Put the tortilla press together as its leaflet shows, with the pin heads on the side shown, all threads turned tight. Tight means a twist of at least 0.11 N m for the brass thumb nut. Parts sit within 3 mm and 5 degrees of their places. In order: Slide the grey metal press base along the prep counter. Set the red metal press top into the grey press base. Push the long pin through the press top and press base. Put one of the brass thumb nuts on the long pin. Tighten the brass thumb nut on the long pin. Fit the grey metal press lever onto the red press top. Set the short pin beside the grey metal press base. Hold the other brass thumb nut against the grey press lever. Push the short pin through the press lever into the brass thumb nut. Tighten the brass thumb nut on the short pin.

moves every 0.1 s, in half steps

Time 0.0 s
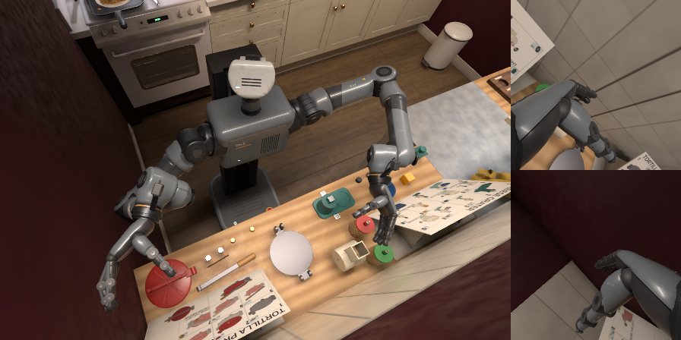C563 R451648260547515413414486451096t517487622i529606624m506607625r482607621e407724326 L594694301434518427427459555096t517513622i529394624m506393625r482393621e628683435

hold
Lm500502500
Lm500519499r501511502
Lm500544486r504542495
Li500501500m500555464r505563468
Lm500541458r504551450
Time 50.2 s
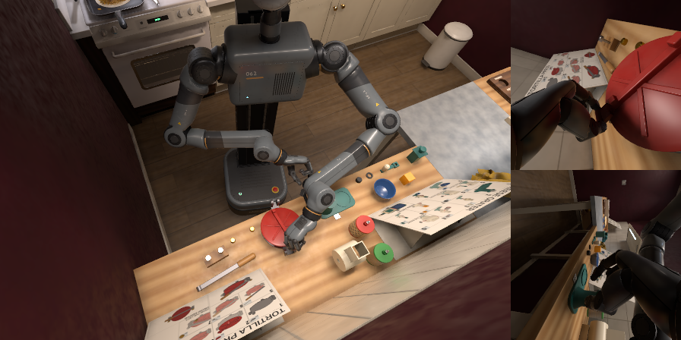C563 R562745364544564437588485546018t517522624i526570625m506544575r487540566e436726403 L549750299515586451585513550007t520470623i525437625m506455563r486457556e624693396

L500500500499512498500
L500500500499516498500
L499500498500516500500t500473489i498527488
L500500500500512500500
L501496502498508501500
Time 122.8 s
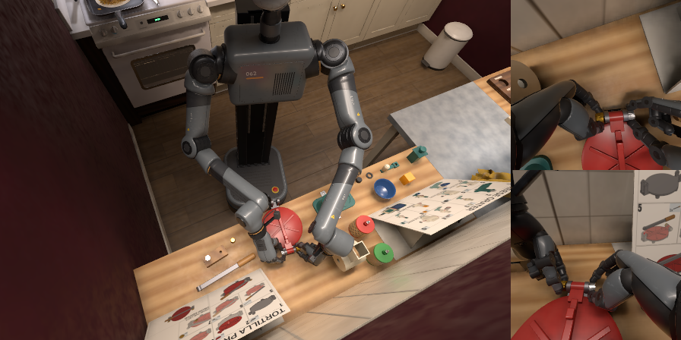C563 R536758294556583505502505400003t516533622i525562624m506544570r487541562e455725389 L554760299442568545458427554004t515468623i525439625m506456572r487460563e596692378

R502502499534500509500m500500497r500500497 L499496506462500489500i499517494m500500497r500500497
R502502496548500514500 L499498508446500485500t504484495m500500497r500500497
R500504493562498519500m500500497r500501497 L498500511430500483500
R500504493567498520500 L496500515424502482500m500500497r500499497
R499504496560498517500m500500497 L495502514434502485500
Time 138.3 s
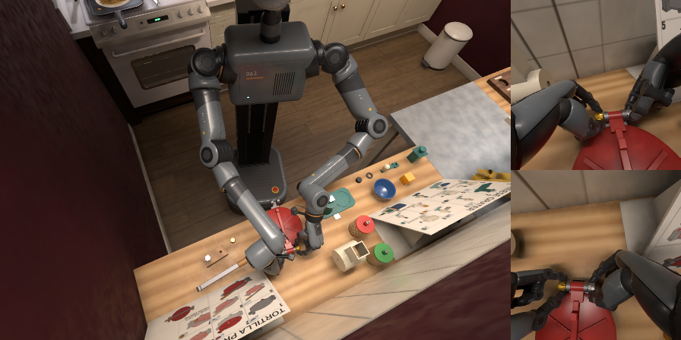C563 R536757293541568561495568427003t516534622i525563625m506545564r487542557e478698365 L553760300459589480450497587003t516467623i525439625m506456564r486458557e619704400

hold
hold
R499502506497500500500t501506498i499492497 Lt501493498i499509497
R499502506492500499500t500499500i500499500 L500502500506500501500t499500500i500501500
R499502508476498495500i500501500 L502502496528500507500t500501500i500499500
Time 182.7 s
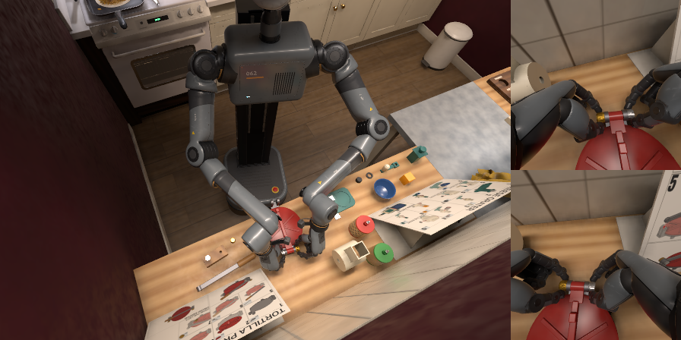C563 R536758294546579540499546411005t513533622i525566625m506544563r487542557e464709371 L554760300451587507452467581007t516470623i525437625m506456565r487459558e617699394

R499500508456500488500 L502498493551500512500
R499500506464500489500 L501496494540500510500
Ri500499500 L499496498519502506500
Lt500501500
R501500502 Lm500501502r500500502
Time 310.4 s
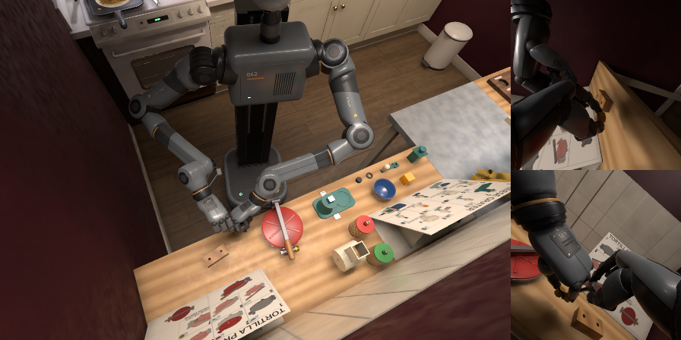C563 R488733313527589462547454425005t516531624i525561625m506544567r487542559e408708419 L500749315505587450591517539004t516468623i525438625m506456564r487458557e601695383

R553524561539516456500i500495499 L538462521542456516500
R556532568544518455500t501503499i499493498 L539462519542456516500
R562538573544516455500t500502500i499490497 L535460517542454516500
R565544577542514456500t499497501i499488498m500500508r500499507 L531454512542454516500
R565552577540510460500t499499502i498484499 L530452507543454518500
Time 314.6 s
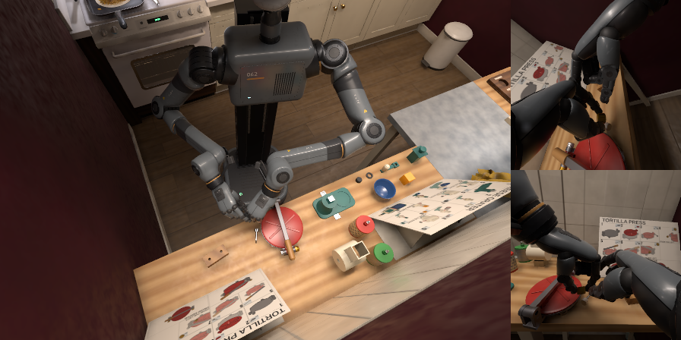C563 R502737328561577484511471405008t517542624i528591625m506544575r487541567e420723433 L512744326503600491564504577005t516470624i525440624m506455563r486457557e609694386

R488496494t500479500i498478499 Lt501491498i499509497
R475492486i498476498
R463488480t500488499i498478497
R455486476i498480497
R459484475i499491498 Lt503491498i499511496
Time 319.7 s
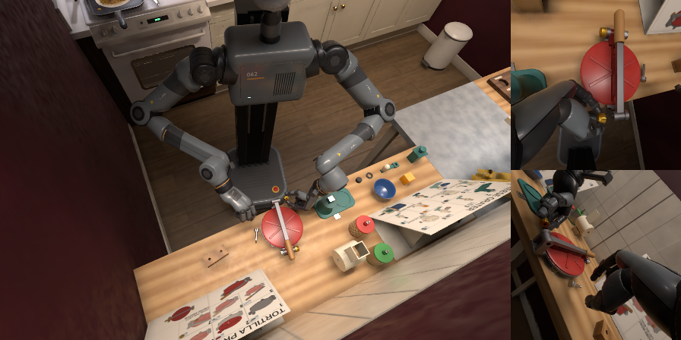C563 R502744324510590458579467448016t517524623i526570625m506544575r487540567e409708412 L546753348422551536474420554006t516470624i525440624m506456566r487459560e631705418

R527526510471468544500
R524526509471468542500
R523528508473470538500
R519532506477476532500
R513536500486484521500
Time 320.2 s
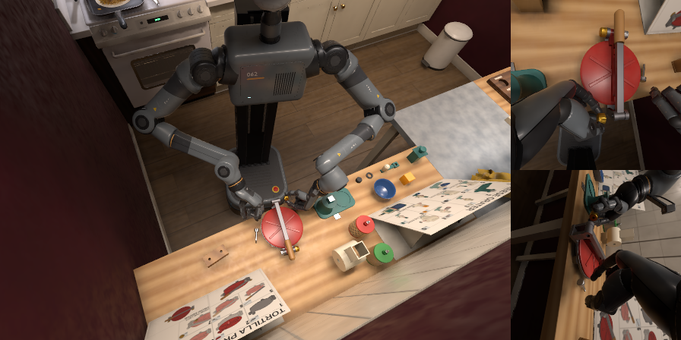C563 R508751325492576436597492479016t517524623i526570625m506544575r487540567e413708405 L546753348422551536474420554006t516470624i525440624m506456566r487459560e631705418

R508536497493492510500
R502530496
R500520497
R499510498500500500500
hold
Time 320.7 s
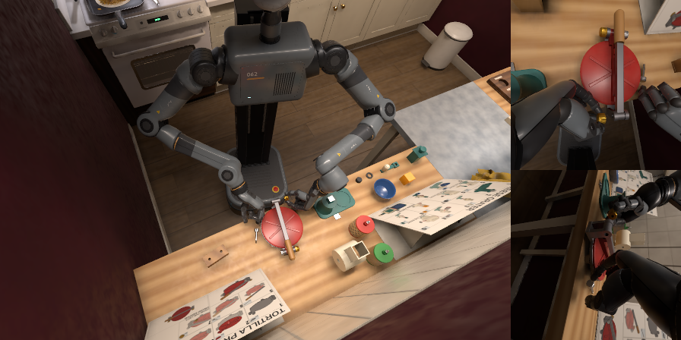C563 R510758324490572431599499484016t517524623i526570625m506544575r487540567e415711405 L546753348422551536474420554006t516470624i525440624m506456566r487459560e632705418

hold
R500500500
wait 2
R499504498
R499508496
R497512492501500502500
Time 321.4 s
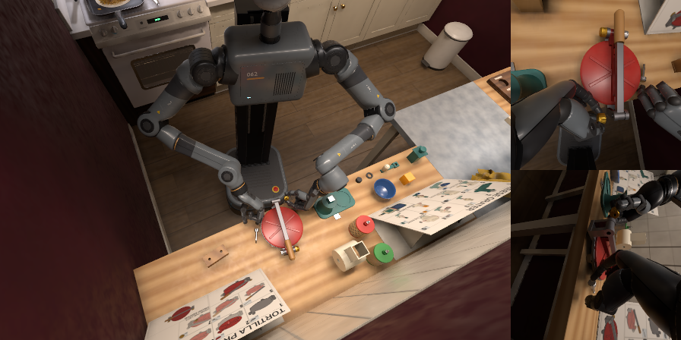C563 R509759324490572431599499484016t517524623i526570625m506544575r487540567e415712405 L546753348422550536474420554006t516470624i525440624m506456566r487459560e632705418

R497512490500500503500
R498508487
R498504487
R493500488
R490498487
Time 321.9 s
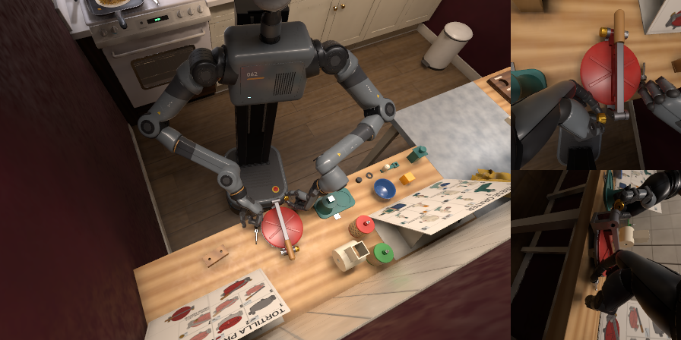C563 R508761321489572431599500484016t517524623i526570625m506544575r487540567e416712403 L546753348422550536474420554006t516470624i525440624m506456566r487459560e632705418

R489500488
R489500488
R489498486
R488498484
R488500484
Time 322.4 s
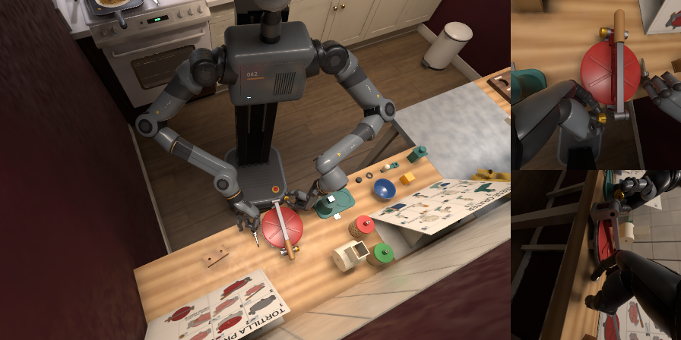C563 R505761317489572431599500484016t517524623i526570625m506544575r487540567e415709402 L546753348422550536474420554006t516470624i525440624m506456566r487459560e632705418

R492500486
R494498489
R497500492
R496500495
hold
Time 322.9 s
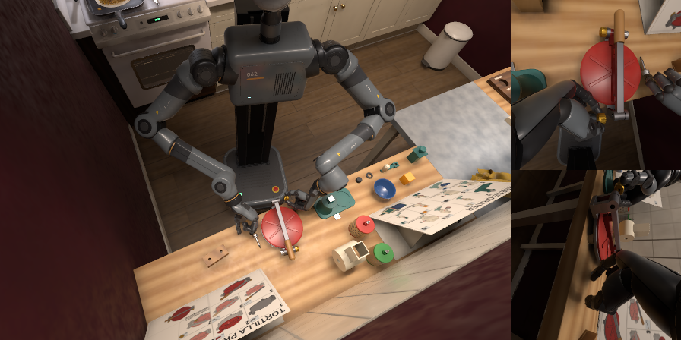C563 R504761314489572431599500484016t517524623i526570625m506544575r487540567e415708401 L546753348422550536474420554006t516470624i525440624m506456566r487459560e632705418

hold
hold
R501500504
R503500508
R507500510
R511500512
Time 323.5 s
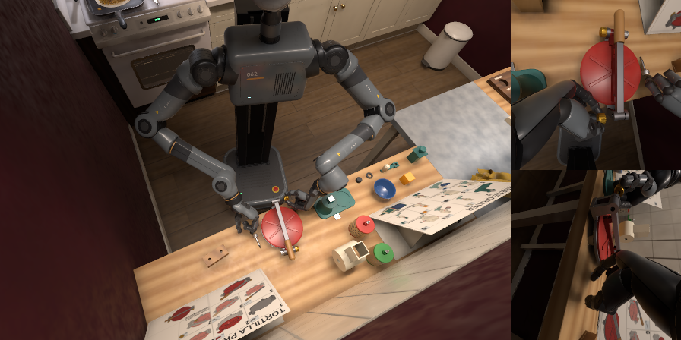C563 R504761315489572431599500484016t517524623i526570625m506544575r487540567e415709401 L546753348422550536474420554006t516470624i525440624m506456566r487459560e632705418

R516502511
R519500508
R517500502
R512500496
R504500492
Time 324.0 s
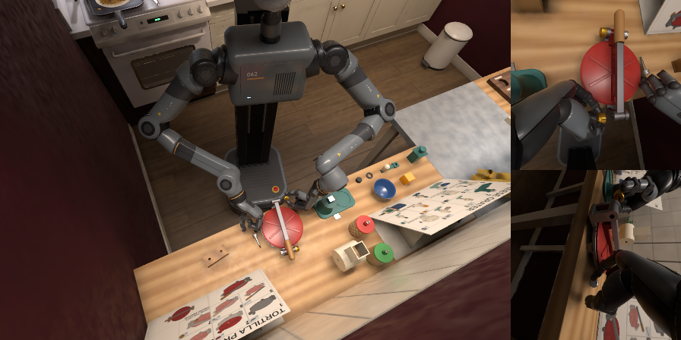C563 R508761317489572431599500484016t517524623i526570625m506544575r487540567e417711401 L546753348422550536474420554006t516470624i525440624m506456566r487459560e632705418

R496500491
R492500489
R492500489
R493500490
R493498490
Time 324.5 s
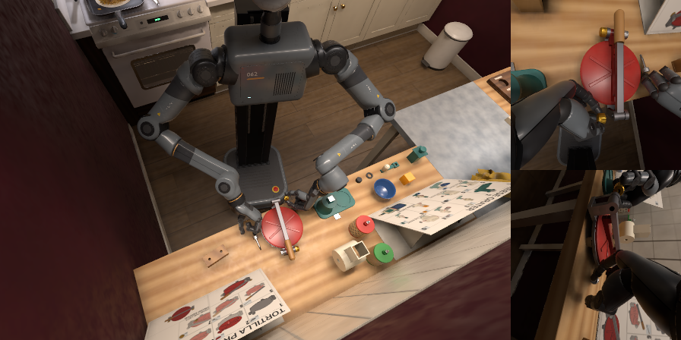C563 R507761314489572431599500484016t517524623i526570625m506544575r487540567e417710400 L546753348422550536474420554006t516470624i525440624m506456566r487459560e632705418

R492498489
R492498489
R493496490
R494492495
R496482501
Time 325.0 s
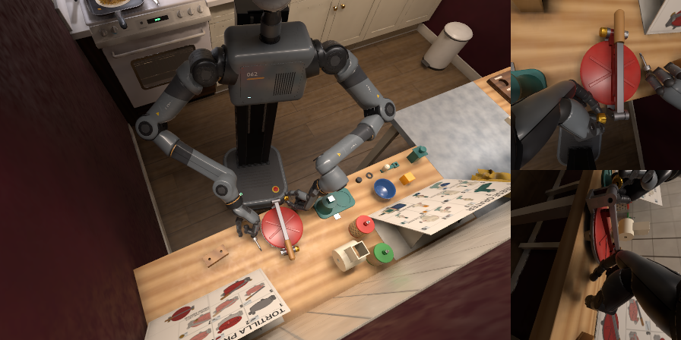C563 R505760311489572431599500484016t517524623i526570625m506544575r487540567e416708398 L546753348422550536474420554006t516470624i525440624m506456566r487459560e632705418

R498474507
R499476508
R498482507
R500490503
R500496500
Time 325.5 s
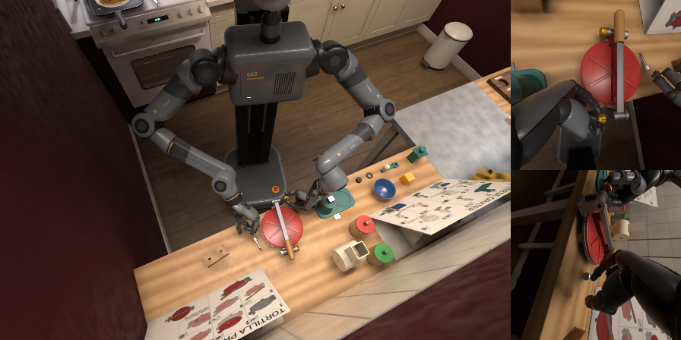C563 R504755313489572431599500484016t517524623i526570625m506544575r487540567e414705398 L546753348422550536474420554006t516470624i525440624m506456566r487459560e632705418

R500498500
hold
hold
hold
R505500496500486497500
R510502493504470495500
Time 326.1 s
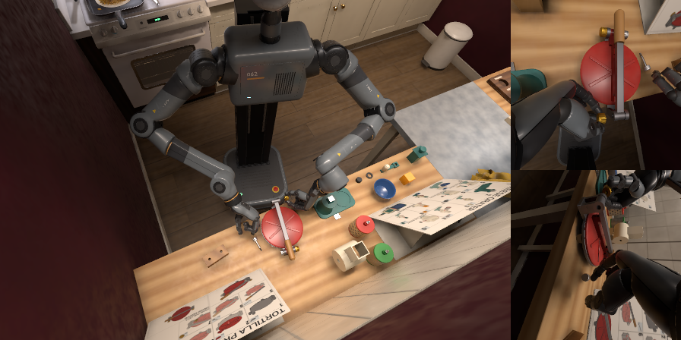C563 R505755312495572431600499491016t517523623i526570625m506544575r487540567e413704397 L546753348422550536474420554006t516470624i525440624m506456566r487459560e632705418

R511502492504460492500
R511502492504458492500
R513500490504458492500
R510500490504464492500
R507500490505470494500
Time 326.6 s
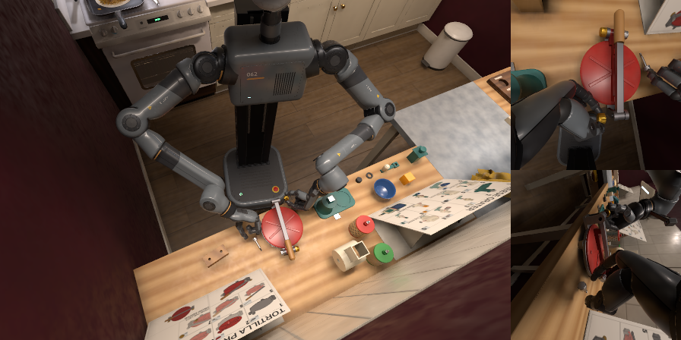C563 R510755310524573436596492527017t517523623i526570625m506544575r487540567e413681382 L546753348422551536474420554006t516470624i525440624m506456566r487459560e632705418

R504500489504472495500e547400430
R502498486502472496500e553422441
R506504491504470495500e555452449
R510508490505468494500e558474454
R507516492505476496500e545496467
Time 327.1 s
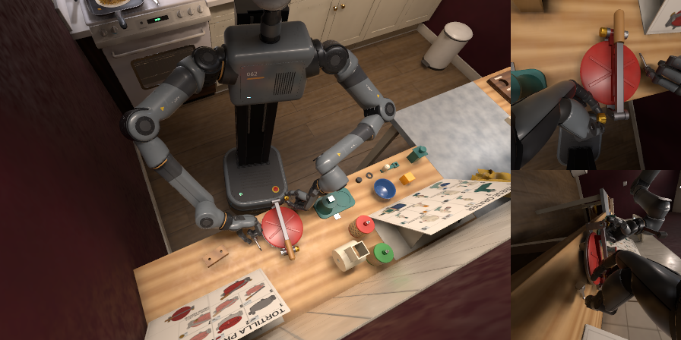C563 R512756308542573446586487549017t517523623i526570625m506544575r487540567e426664367 L546753348422551536474420554006t516470624i525440624m506456566r487459560e631705418

R504522495502488499500
R500524497500496500500
R498520497500498500500
R494514495500496500500
R490506493500494500500
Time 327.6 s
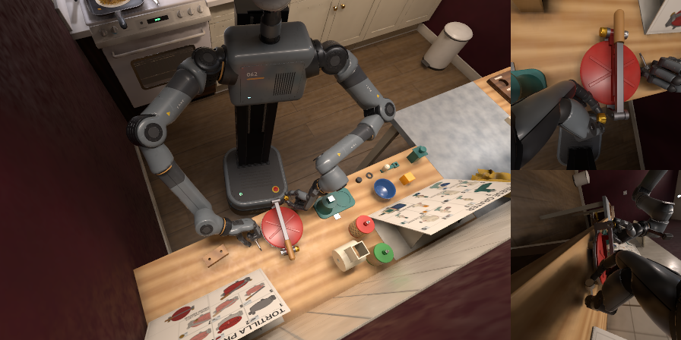C563 R511761307546573450582486555017t517523623i526570625m506544575r487540567e431667364 L546753348422551536474420554006t516470624i525440624m506456566r487459560e632705418

R488500491500490500500
R487500490500490500500
R489500488500490500500
R488500491501488502500
R490496490500488500500
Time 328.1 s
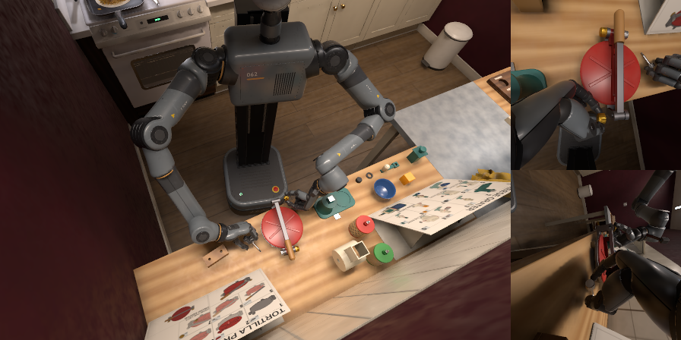C563 R508761304551574456576487564017t517523623i526570625m506544575r487540567e434667362 L546753348422551536474420554006t516470624i525440624m506456566r487459560e632705418

R490494490500490500500
R494484495e497496502
R497472500e483488510
R501472504500504500500
R502478503
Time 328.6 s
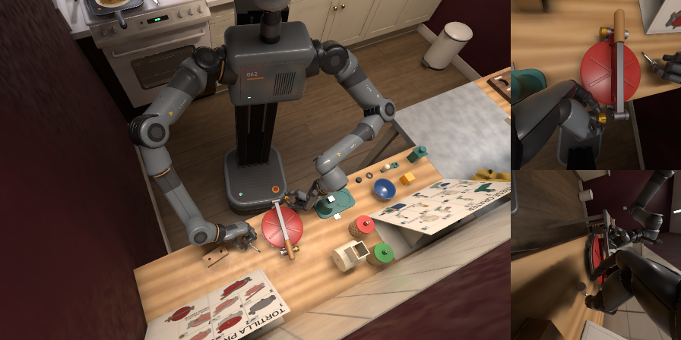C563 R507756304551574456575487565017t517523623i526570625m506544575r487540567e433665363 L546753348422550536474420554006t516470624i525440624m506456566r487459560e631705418

R501486502
R500494500
R500498500
hold
hold
R500490500
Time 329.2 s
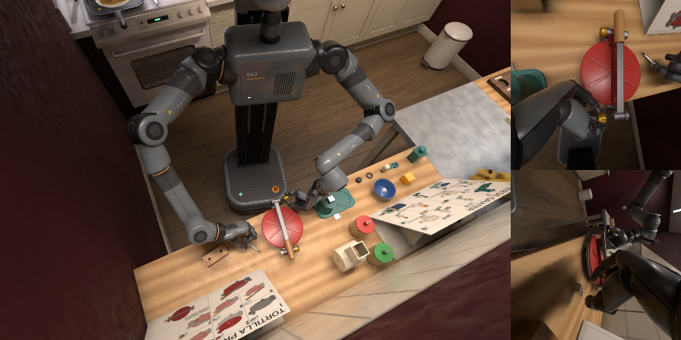C563 R507755304551574456575486565017t517523623i526570625m506544575r487540567e432663363 L546753348422550536474420554006t516470624i525440624m506456566r487459560e632705418

R500480500498498501500
R500472500494492505500
R501472502489482508500
R501480502480470513500e511482494
R500492500473460518500e514492492
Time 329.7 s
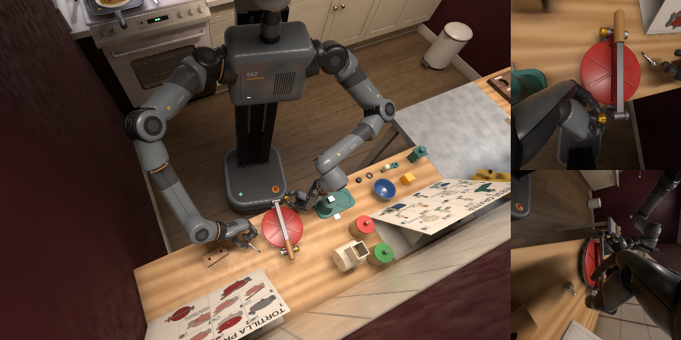C563 R507749304553573456566497575017t517523623i526570625m506544575r487540567e432658363 L546753348422550536474420554006t516470624i525440624m506456566r487459560e632705418

R502498499470454523500e518494491
R500502500470452523500 Le503500500
R500502500468450524500e523488490
R500498500465448523500
R498502501467450522500
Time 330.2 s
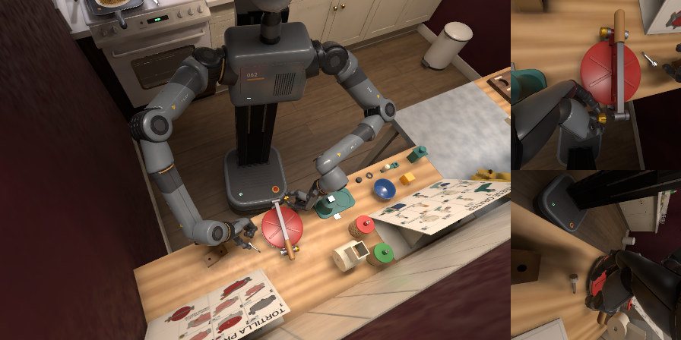C563 R507749304556572459528530591017t517523623i526570625m506544575r487540567e438656361 L546753348422550536474420554006t516470624i525440624m506456566r487459560e632705418

R500500500470452523500
R503502500470452523500e520486493
R502500499470454523500
R500500500470454523500e516484495
R501500502468454521500e512482499
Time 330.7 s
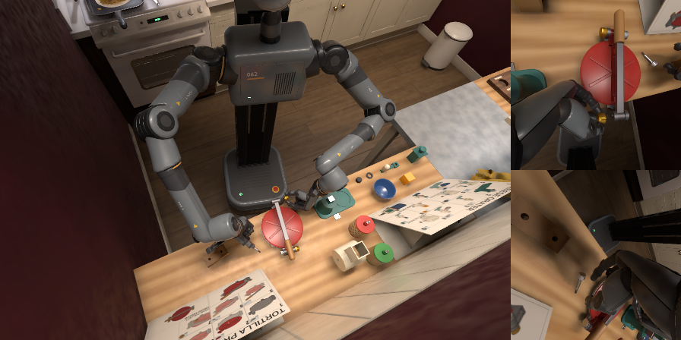C563 R507749304559572464474559577017t517523623i526570625m506544575r487540567e443651359 L546753348422550536474420554006t516470624i525440624m506456566r487459560e632704418

R501500502468454521500
R500500500470452523500e516480498
R500500500468452524500e512484499
R501500502468454521500
R501500502468454521500e513480500
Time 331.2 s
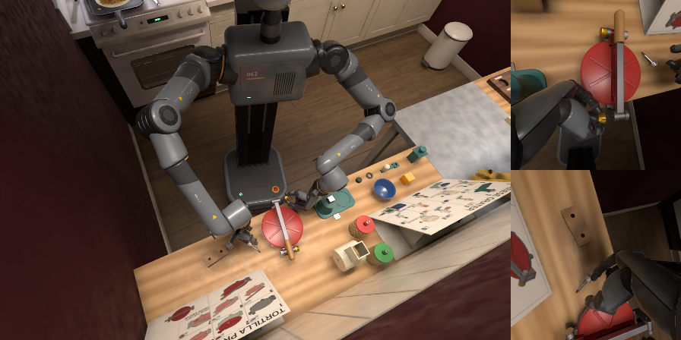C563 R507749304559574469435567536017t517523623i526570625m506544575r487540567e446645359 L546753348422550536474420554006t516470624i525440624m506456566r487459560e632704418

R500500500470454523500e513482500
R500500500470454523500e508486501
R500500500467452522500e513486500
R501500502465452523500e513486500
R501500502465450523500e510488500
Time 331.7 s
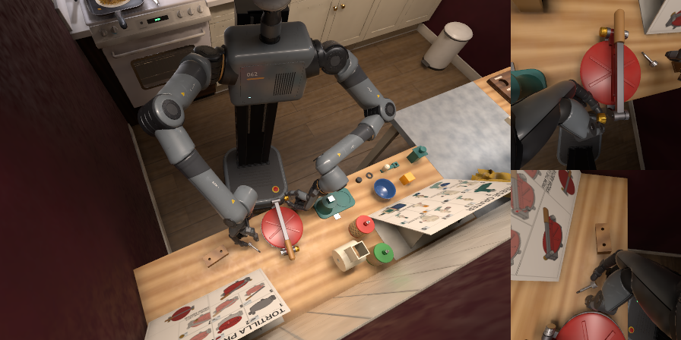C563 R507750304556578472417554483017t517523623i526570625m506544575r487540567e449641359 L546753348422550536474420554006t516470624i525440624m506456566r487459560e632705418

R501500502468450524500e507494500
R501502502470454523500e500500500
R500504500470458520500
R500510500473462518500
R500522500481474512500
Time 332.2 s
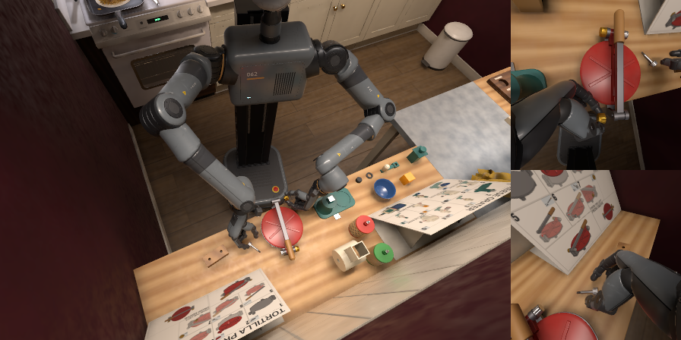C563 R507751304553581473427527437017t517523623i526570625m506544575r487540567e450641359 L546753348422550536474420554006t516470624i525440624m506456566r487459560e632704418

R500532500490486507500
R498530501
R498520501498500501500
R498512501
R500504500
